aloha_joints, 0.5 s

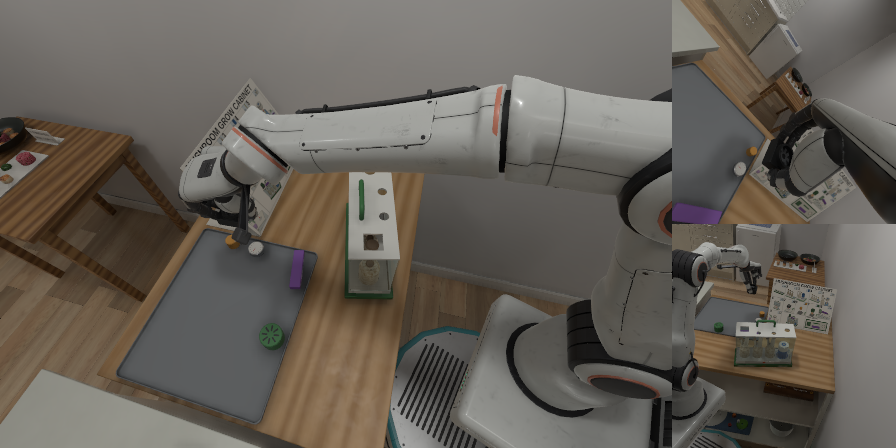R joints -12 18 91 -20 32 -15, 758 123 283, 17 -23 -96, 92 38 8, 50, tips 22 28 176, 34 100 178, 9 100 178, -14 60 80, -31 60 72. Torso joints 573. Base. Camera 341 312 791, 34 -46 -82, -83 -55 -4
[-0.204, 0.316, 1.590, -0.350, 0.556, -0.261, 0.37, 0.022, 0.028, 0.176, 0.034, 0.100, 0.178, 0.009, 0.100, 0.178, -0.014, 0.060, 0.080, -0.031, 0.060, 0.072, 0.573, 0.000, 0.000, 0.000]

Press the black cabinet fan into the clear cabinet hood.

[-0.148, -0.006, 1.985, -0.146, 0.478, -0.488, 0.26, 0.023, 0.053, 0.171, 0.033, 0.087, 0.175, 0.008, 0.087, 0.174, -0.015, 0.061, 0.080, -0.031, 0.060, 0.072, 0.573, 0.000, 0.000, 0.000]
